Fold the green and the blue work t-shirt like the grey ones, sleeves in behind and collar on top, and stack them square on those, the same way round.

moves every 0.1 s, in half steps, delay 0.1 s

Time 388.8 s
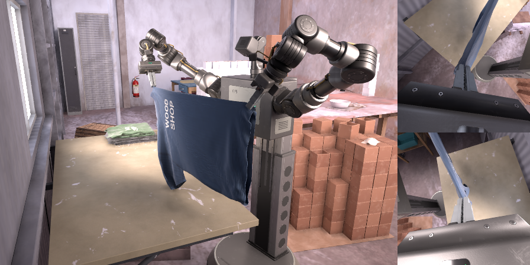C516 R449549638520582446406501466002e464515731 L541550505456582538565499576003e629514503

L504492512 B462502439
R504496508 B464502442
B470501451
B479501467
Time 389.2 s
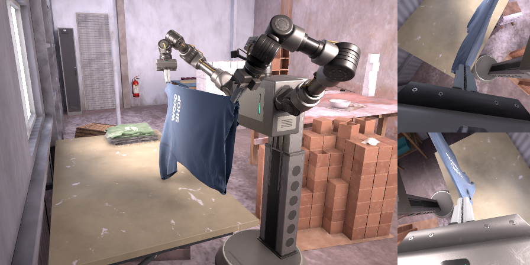C516 R465548673509581443401499483002e494515760 L532548526463582544577501564003e616514506

R495502490 L497504489 B489500484
R494502492 L499504491 B492500497
B482500502
B467500501
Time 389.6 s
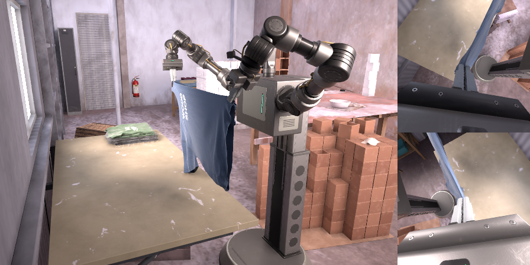C516 R469550677509582443401501486002e502515765 L532550528465582545579500562003e618514508

L515492505 B455500501
B447500501
B443500501
B446500500
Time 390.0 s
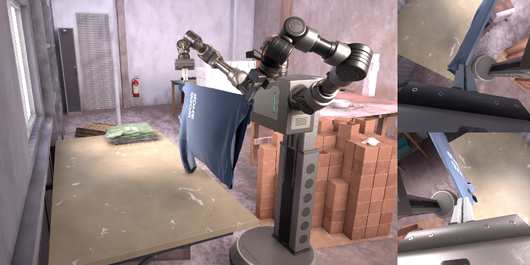C516 R492548686508582443401499486002e522515773 L556549538464582545578501562003e639514517

B451500500
B462500501
B476500501
B490500500
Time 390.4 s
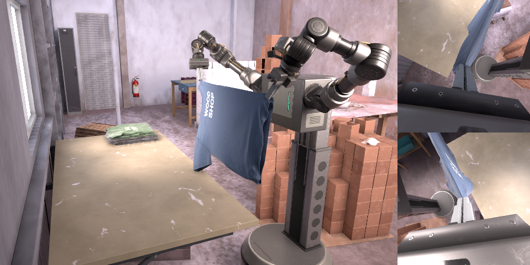C516 R507548693508582443401499486002e538515780 L572549544464582545578501562003e655514524

hold
hold
hold
hold
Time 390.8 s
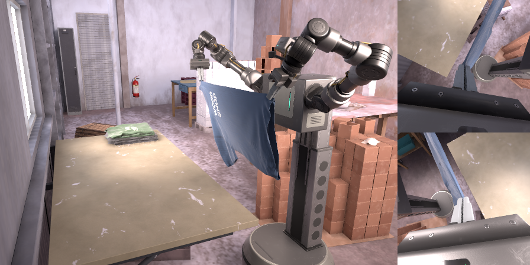C516 R506549692509582443401500486002e538515780 L570550544464582545578500562003e655514524

hold
hold
hold
hold
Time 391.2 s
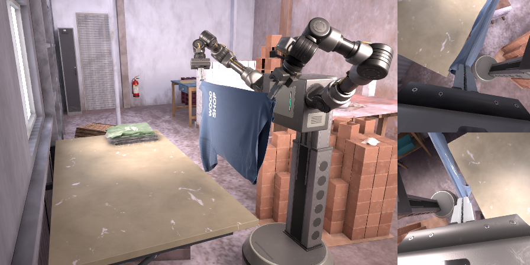C516 R507549693508582443401500486002e538515780 L571549544464582545578500562003e655514524

hold
hold
hold
hold
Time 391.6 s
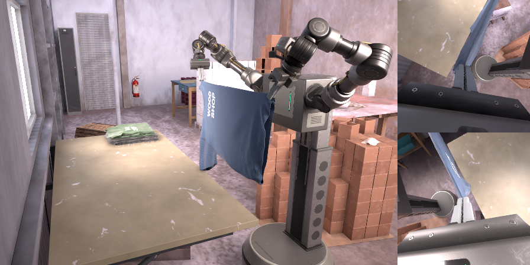C516 R507549693508582443401500486002e538515780 L571549544464582545578500562003e655514524

hold
hold
hold
hold
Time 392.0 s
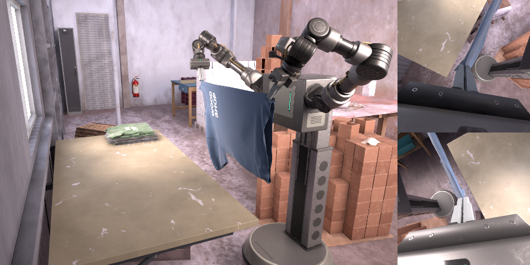C516 R507549693508582443401500486002e538515780 L571549544464582545578500562003e655514524

hold
hold
R500500500 L500500500
hold
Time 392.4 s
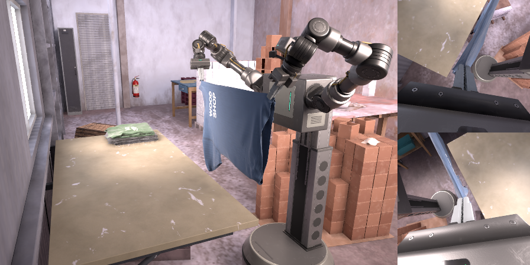C516 R507549693508582443401500486002e538515780 L571549544464582545578500562003e655514524

hold
hold
hold
hold
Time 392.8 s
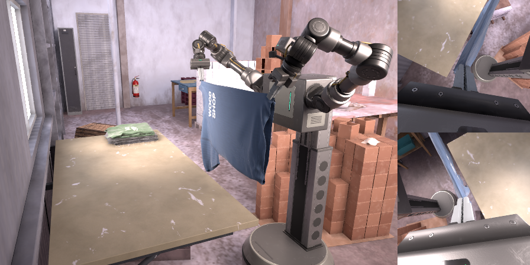C516 R507549693508582443401500486002e538515780 L571549544464582545578500562003e655514524

hold
hold
hold
hold
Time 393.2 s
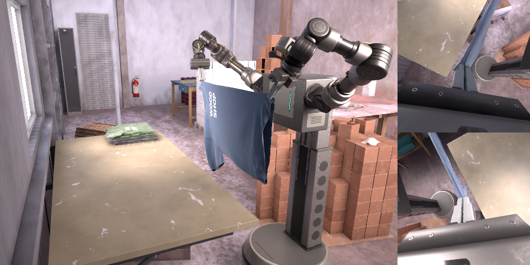C516 R507549693508582443401500486002e538515780 L571549544464582545578500562003e655514524

hold
hold
hold
hold
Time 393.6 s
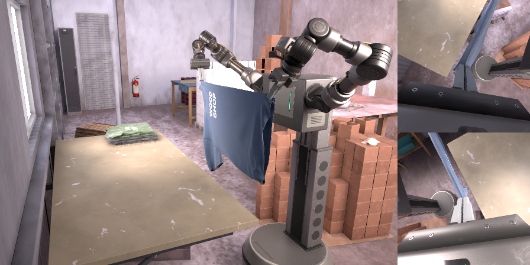C516 R507549693508582443401500486002e538515780 L571549544464582545578500562003e655514524

hold
hold
hold
hold
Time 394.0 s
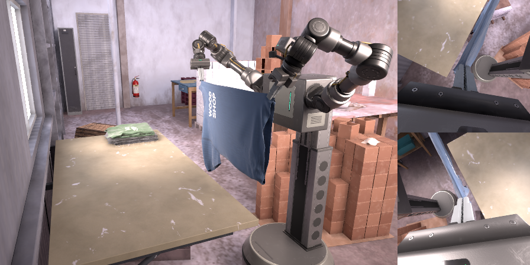C516 R507549693508582443401500486002e538515780 L571549544464582545578500562003e655514524

hold
hold
hold
hold
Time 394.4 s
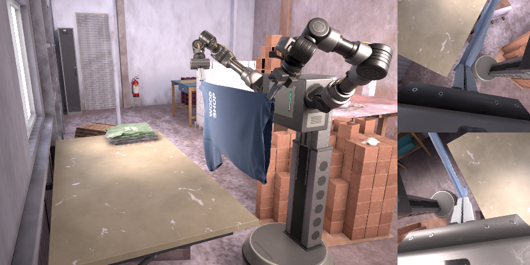C516 R507549693508582443401500486002e538515780 L571549544464582545578500562003e655514524

hold
hold
hold
hold
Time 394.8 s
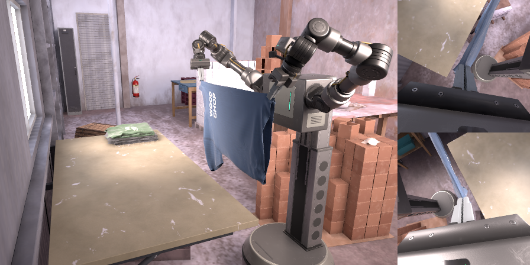C516 R507549693508582443401500486002e538515780 L571549544464582545578500562003e655514524

hold
hold
hold
hold
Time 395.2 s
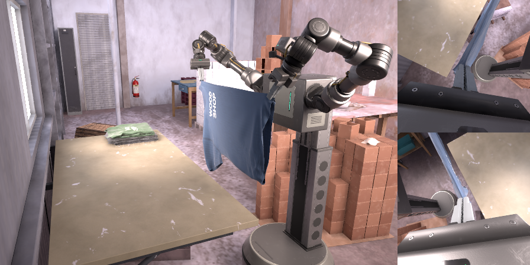C516 R507549693508582443401500486002e538515780 L571549544464582545578500562003e655514524

hold
hold
hold
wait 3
R504522501 L504520501
